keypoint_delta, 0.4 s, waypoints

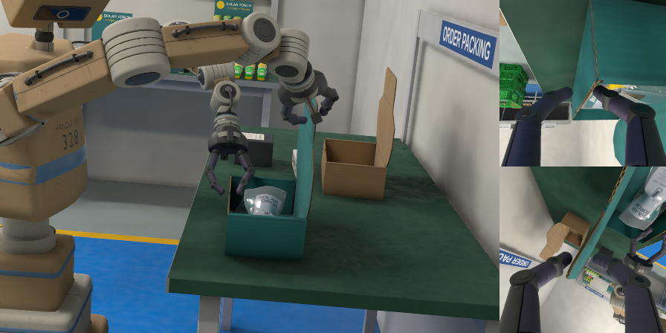R 145 278 1469, 29 57 77, -89 46 0, 25, tips 0 -22 146, 0 20 146. L -5 492 1637, 12 74 -66, 98 0 18, 25, tips 0 21 146, 0 -20 147. Base. Camera 1347, 2 26 97, 100 -8 0

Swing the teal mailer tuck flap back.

R499500500485509501516493501t500511500i500492500 L500500500483500497517500504t500489500i500508500 B500500500
